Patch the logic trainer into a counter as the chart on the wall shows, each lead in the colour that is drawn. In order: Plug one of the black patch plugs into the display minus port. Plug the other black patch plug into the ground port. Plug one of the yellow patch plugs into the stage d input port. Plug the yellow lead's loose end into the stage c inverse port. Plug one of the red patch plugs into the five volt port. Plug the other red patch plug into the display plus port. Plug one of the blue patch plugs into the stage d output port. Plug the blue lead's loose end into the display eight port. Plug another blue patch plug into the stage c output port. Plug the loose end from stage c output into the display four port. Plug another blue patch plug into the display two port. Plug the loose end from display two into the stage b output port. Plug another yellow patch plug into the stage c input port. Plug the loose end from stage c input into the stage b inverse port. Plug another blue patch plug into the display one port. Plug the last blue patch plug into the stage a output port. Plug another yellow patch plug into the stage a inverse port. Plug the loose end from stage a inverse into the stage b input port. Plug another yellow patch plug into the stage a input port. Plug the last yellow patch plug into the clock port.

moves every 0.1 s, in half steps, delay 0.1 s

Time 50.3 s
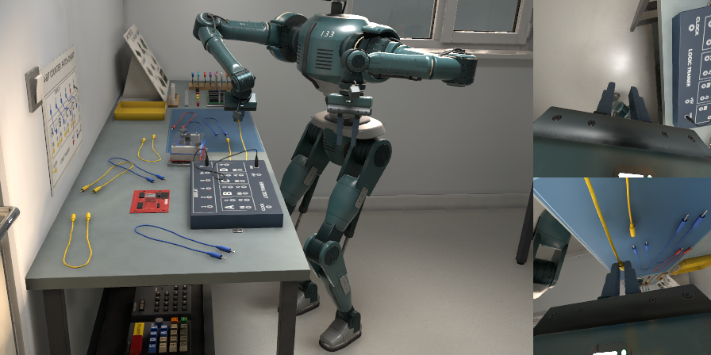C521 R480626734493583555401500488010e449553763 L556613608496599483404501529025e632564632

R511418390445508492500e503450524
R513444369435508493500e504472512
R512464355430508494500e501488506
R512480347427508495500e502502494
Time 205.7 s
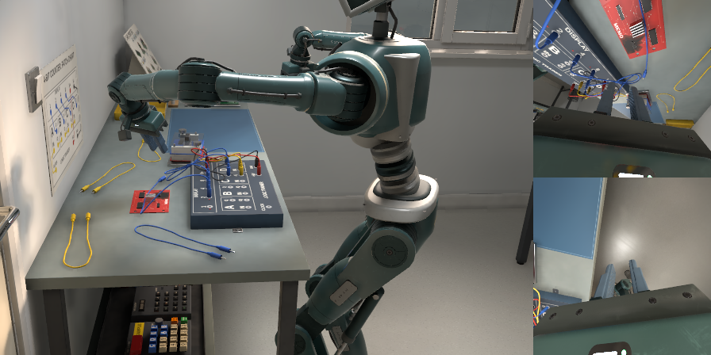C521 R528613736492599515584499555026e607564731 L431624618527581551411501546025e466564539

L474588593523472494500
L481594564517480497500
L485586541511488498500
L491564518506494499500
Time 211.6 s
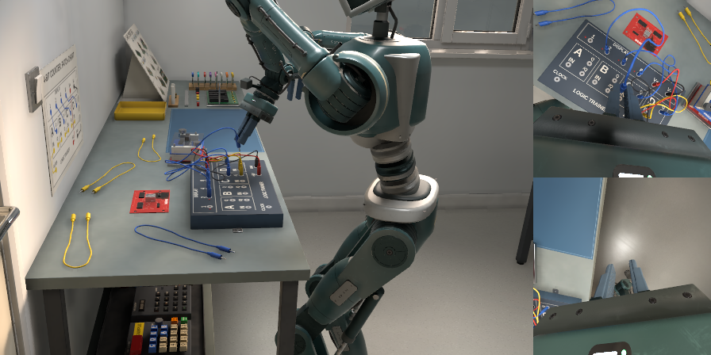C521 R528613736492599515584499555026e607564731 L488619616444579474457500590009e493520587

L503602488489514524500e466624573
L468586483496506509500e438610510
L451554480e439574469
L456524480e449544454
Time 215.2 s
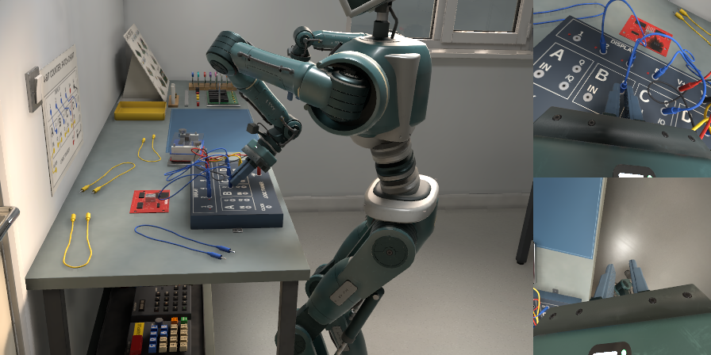C521 R528614736492599515584499555026e607564731 L481644611433569473463500593009e478552590

L500500500501500498500
hold
hold
L500500500501500498517
hold
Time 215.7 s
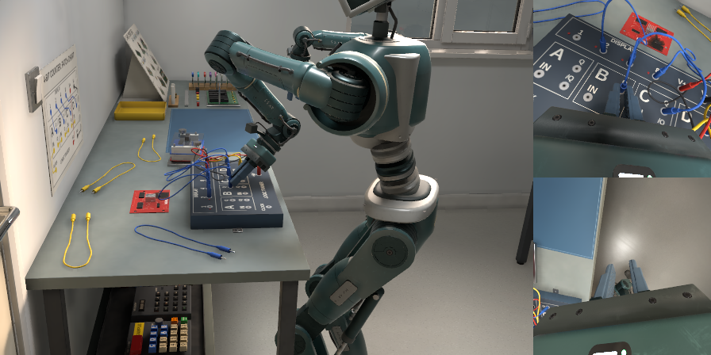C521 R528613736492599515584499555026e607564731 L481644611434570473463500593009e478552589

hold
hold
L503496502
L516484506
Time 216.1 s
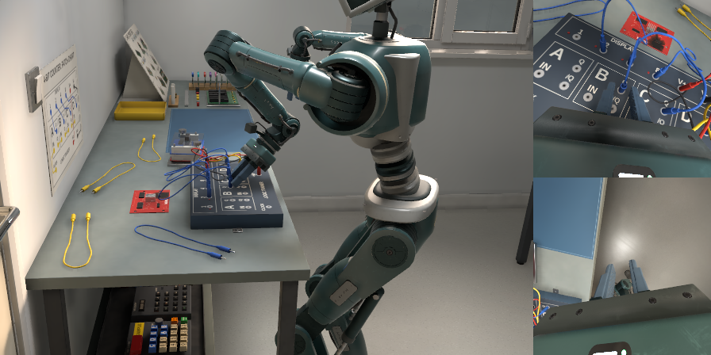C521 R528613736492599515584499555026e607564731 L481644611434570474463500593026e478552589

L528466512501500498500
L539436514502494494500
L530416505507484486500
L484418480515468469500
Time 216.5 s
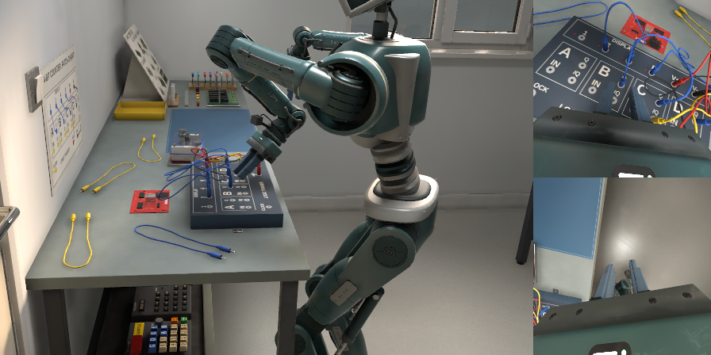C521 R528613736492599515584499555026e607564731 L487634613437573473460500592026e478544587

L432432457525456459500
L401454444531448453500
L393474444536448457500
L390486446540448462500
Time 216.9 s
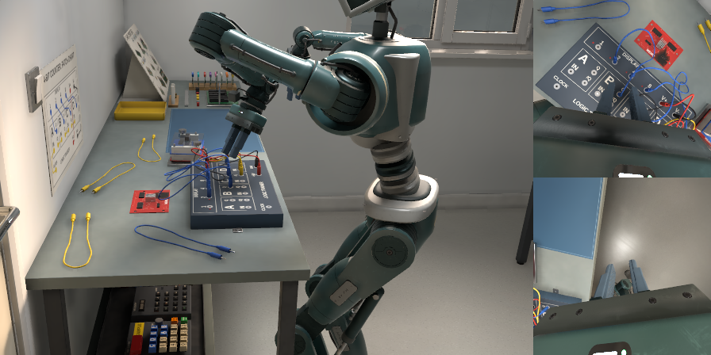C521 R528613736492599515584499555026e607564731 L473621605470592473434500575026e470541549

L387494446542450466500
L386498448545450468500
L383502449547448473500
L381504452550448478500
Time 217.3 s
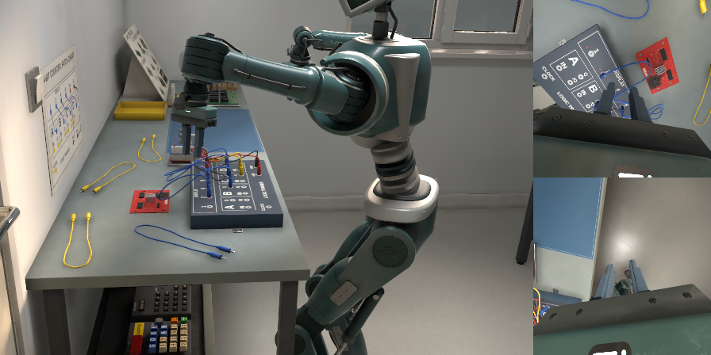C521 R528613736492599515584499555026e607564731 L449620594500600499411501546026e473551523

L378508453552450484500e521542439
L375512453553452489500
L374520455552452494500
L377534454550452497500
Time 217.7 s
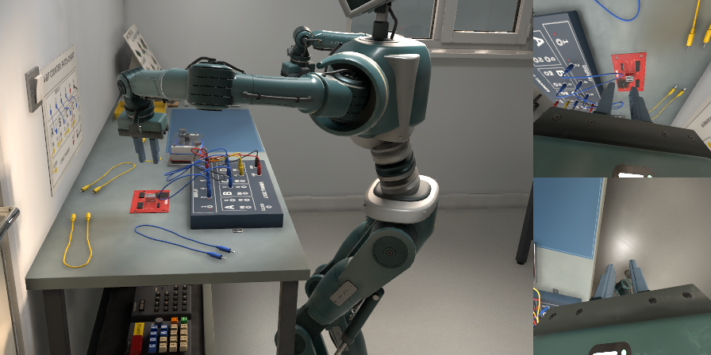C521 R528613736492599515584499555026e607565731 L423622584505593536401501512026e476560513

L382552458547454502500
L396574462540462505500
L412588470532468507500
L437592480523478506500
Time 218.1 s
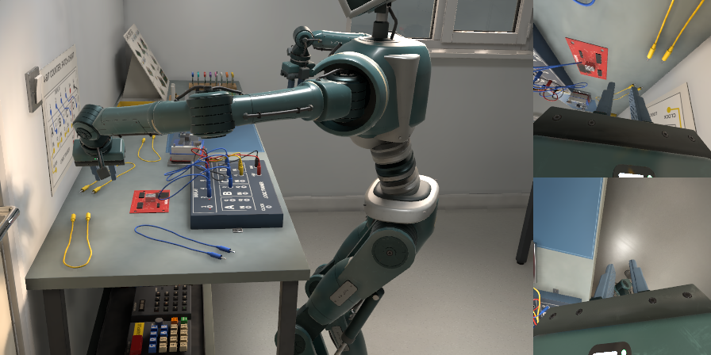C521 R528613736492599515584499555026e607565731 L400634574489577563402501482026e474575516

L461582491516486506500
L481560499508494503500
L493538503
L499516504
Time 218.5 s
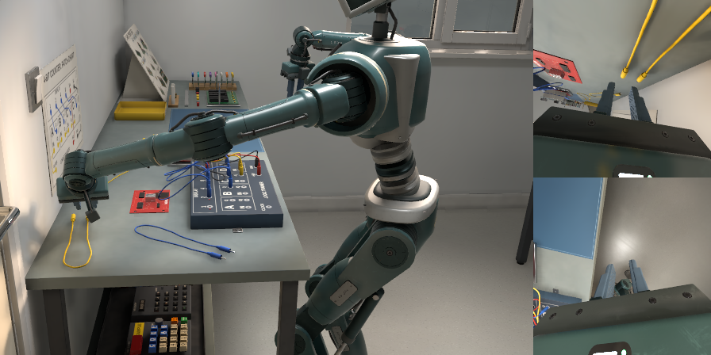C521 R528613736492599515584499555026e607565731 L392648571481571568404501473026e473585523

L502506504500500500500
hold
hold
hold
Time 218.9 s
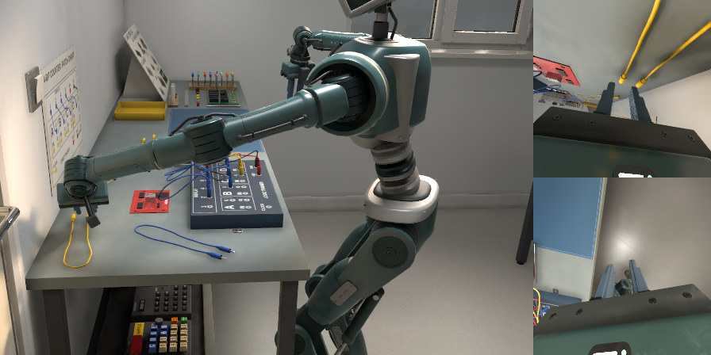C521 R528613736492599515584499555026e607565731 L393650572481571568404501473026e473586524

hold
L501502503
L500504507499502502500
L499506512499504502500
L498506511499506502500
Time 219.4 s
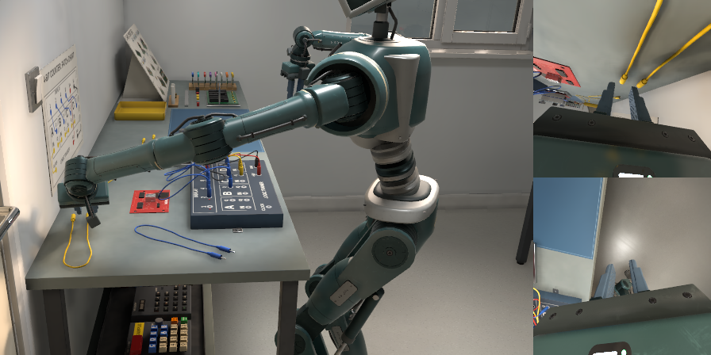C521 R528613736492599515584499555026e607565731 L393650573482571568403500474026e473586525

L498508506
L499510502
L500512500
L500512500
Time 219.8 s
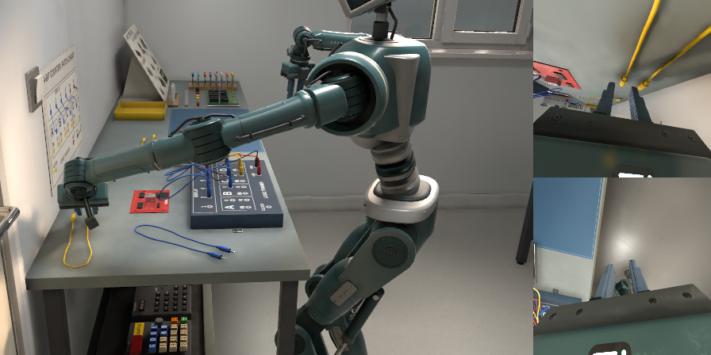C521 R528613736492599515584499555026e607565731 L392652574483571568403500476026e472588528

L500512500
L500512500
L500512500
L500512500
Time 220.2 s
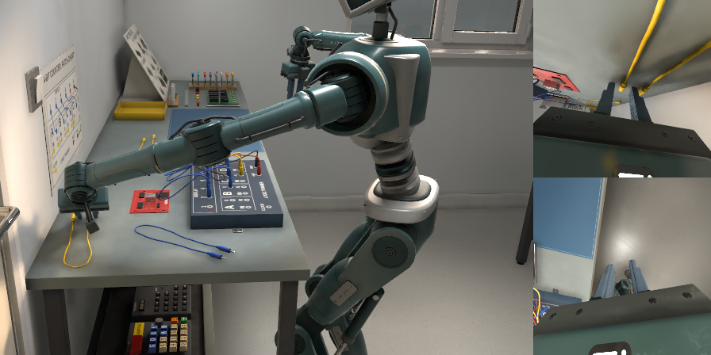C521 R528613736492599515584499555026e607565731 L392655574483571568403500476026e472589530

L500512500
L500500500
hold
hold
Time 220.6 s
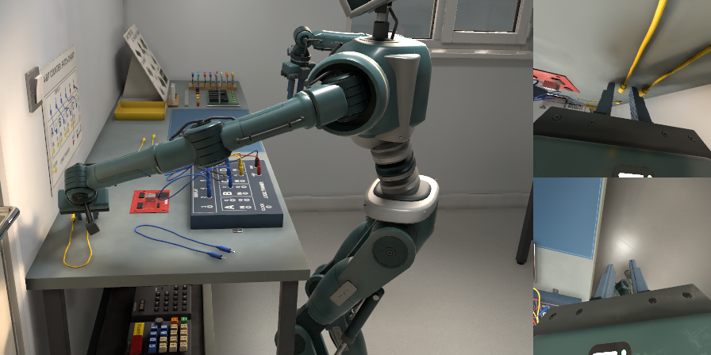C521 R528613736492599515584499555026e607565731 L392655574483571569403500476026e472589530

hold
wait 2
L500500500500500500474
hold
hold
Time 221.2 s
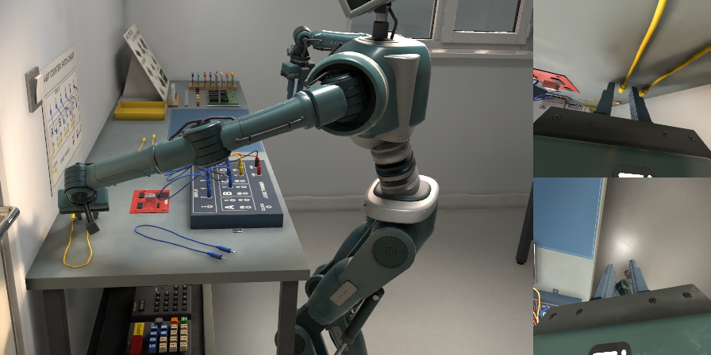C521 R528613736492599515584499555026e607565731 L392655574483571568403500476015e472589530

hold
hold
hold
L500492500
L501474498
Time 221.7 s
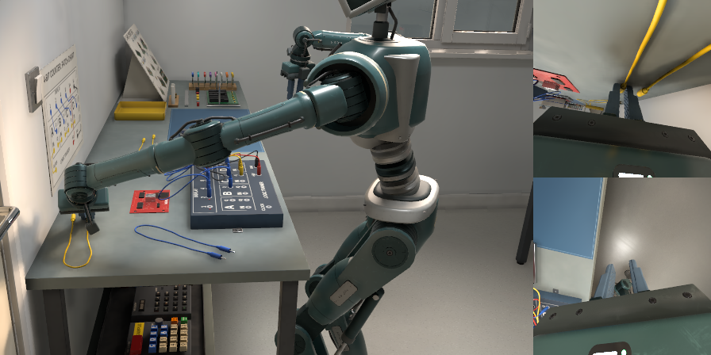C521 R528613736492599515584499555026e607565731 L392655574483571568403500476009e472589529

L504444501498502499500
L516408506494508498500
L538388515485520497500
L564386523473534497500
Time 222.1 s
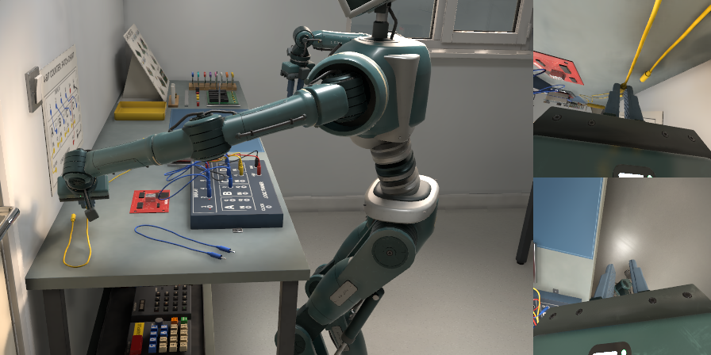C521 R528613736492599515584499555026e607565731 L396638575487574566402499482009e473578520

L587398531464546496500
L604414538458552498500
L615434543453556502500
L623452546451560508500e499432512
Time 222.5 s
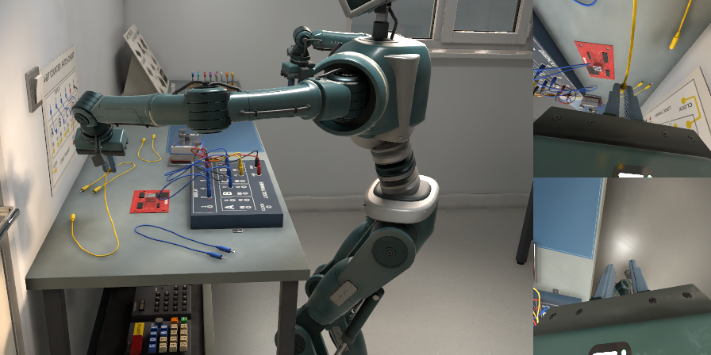C521 R528613736492599515584499555026e607565731 L413621582505588547401499512009e474562516

L625468547452562514500
L625480550453564520500
L624488551456562523500
L622494555458562527500
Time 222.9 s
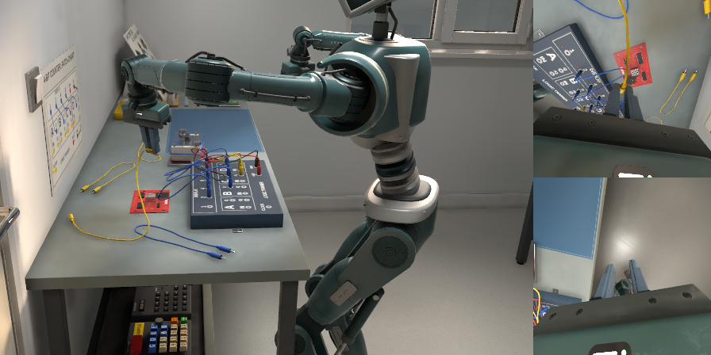C521 R528613736492599515584499555026e607565731 L438615591506599512415499553009e473551522

L619496555462560532500
L618498557467560536500
L614500559472562539500e494448607
L612502562476562544500
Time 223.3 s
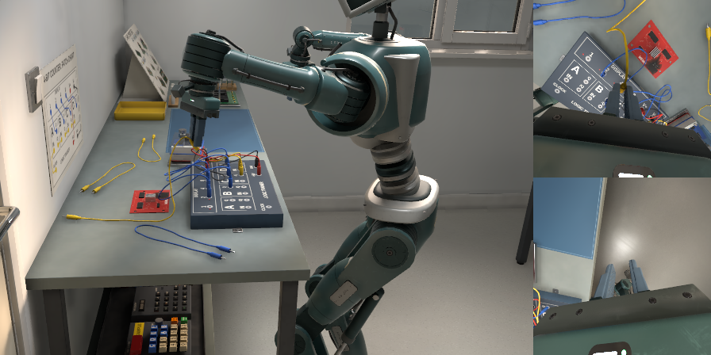C521 R528613736492599515584499555026e607564731 L466614605477596487451500587009e471541540

L609504563481562547500
L605510562488562547500
L588528556493560546500
L566562546497556544500
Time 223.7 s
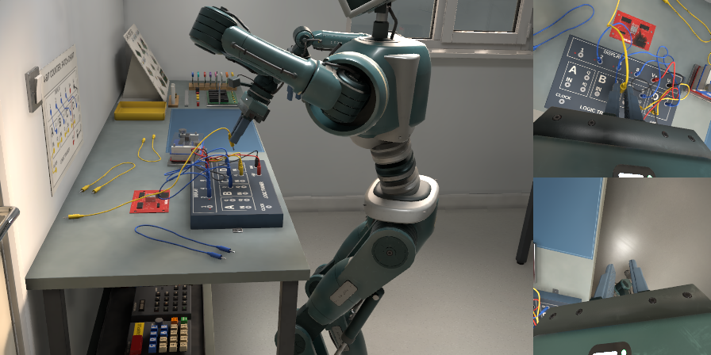C521 R528613736492599515584499555026e607564731 L486615616445583494488499599009e475535571

L537588534500542533500
L507592519502522516500
L484576509
L474546502
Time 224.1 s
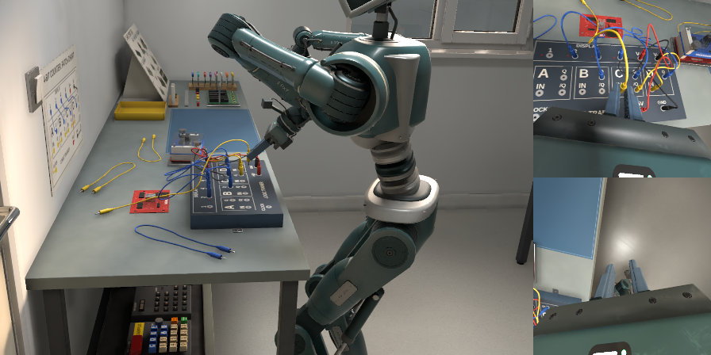C521 R528613736492599515584499555026e607564731 L492632622430571509513500599009e479546589

L476518503500500500500
hold
hold
hold
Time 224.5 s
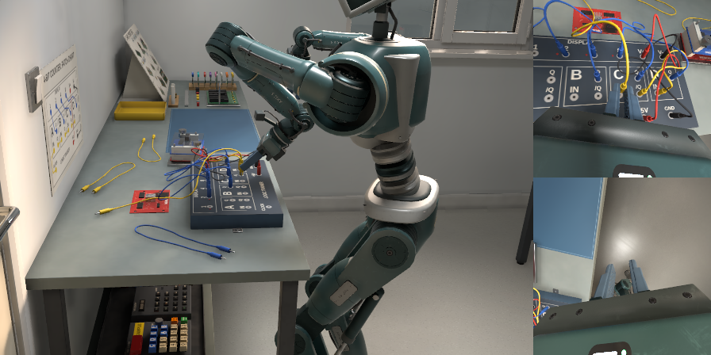C521 R528613736492599515584499555026e607565731 L488636622430571509513500599009e479547589

hold
hold
hold
hold
L502508501
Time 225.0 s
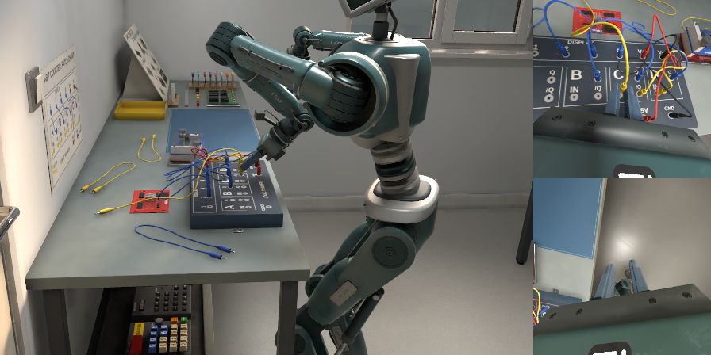C521 R528613736492599515584499555026e607565731 L488636622430571509513500599009e479547589

L504514501
L504518501
L502516501
L500514500
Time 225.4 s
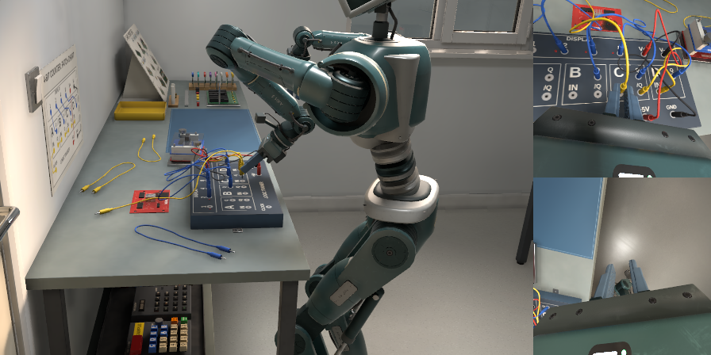C521 R528613736492599515584499555026e607565731 L489639623430571509513500599009e479550590

L500512500
L500508500
hold
hold
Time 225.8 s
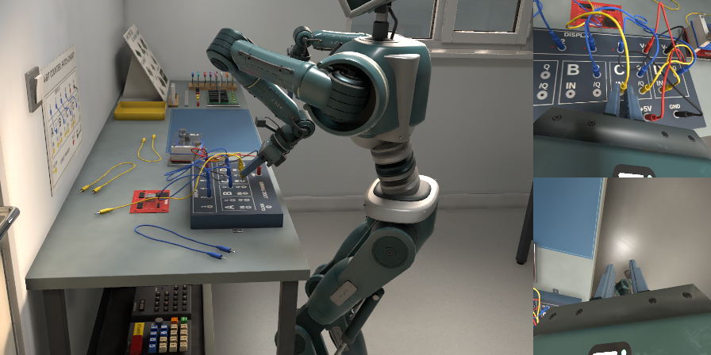C521 R528613736492599515584499555026e607564731 L489641623430570509513500599009e479551591

L500504500
L500506500
L500510500
L500512500
L500514500
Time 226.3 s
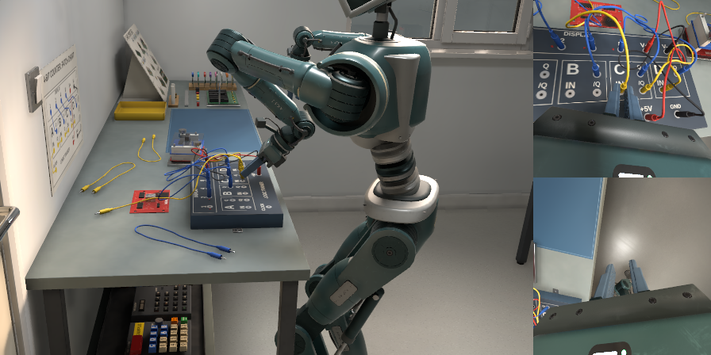C521 R528613736492599515584499555026e607564731 L489642623430570509513500599009e479552591

L501516498
L503520499
L503522499
L503522499
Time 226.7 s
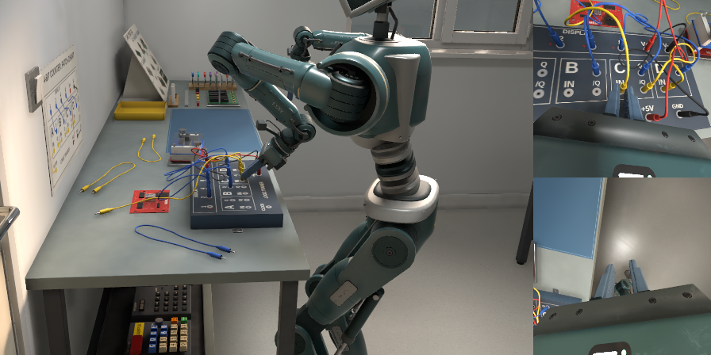C521 R528613736492599515584499555026e607564731 L489643622428569509513500599009e479554593

L503524499
L499500502500500500500
hold
hold
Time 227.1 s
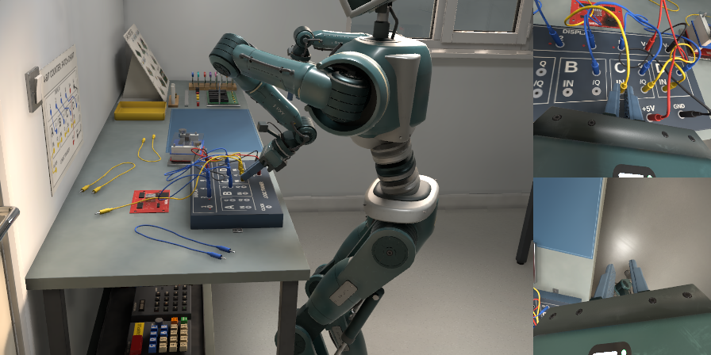C521 R528614736492599515584499555026e607565731 L489644623428568509513500599009e480554593

hold
hold
hold
L500500500500500500517
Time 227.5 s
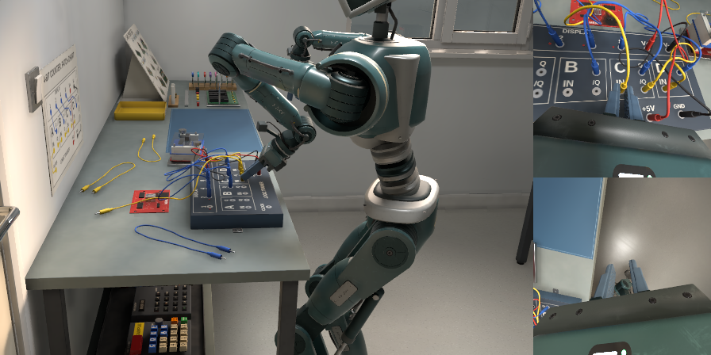C521 R528613736492599515584499555026e607565731 L489644623428569509513500599009e480554593

hold
hold
hold
L500500500
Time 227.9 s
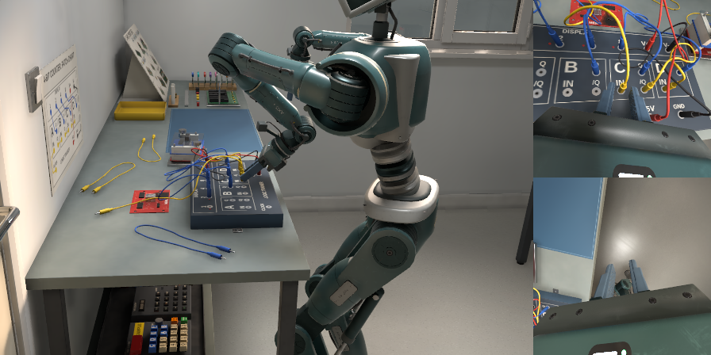C521 R528613736492599515584499555026e607564731 L489644623428569509513500599026e480554593

L506488499
L514470497
L514444486501498498500
L508422469499496497500
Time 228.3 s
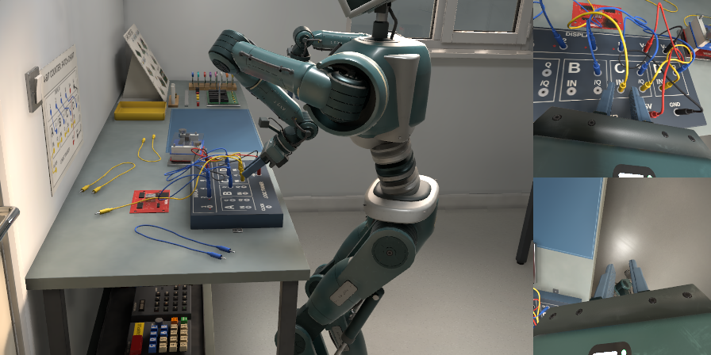C521 R528613736492599515584499555026e607565731 L491638621428569509512500599026e480549592

L475424443499492494500
L436442419500488493500
L410462404499484490500
L405468401499482490500
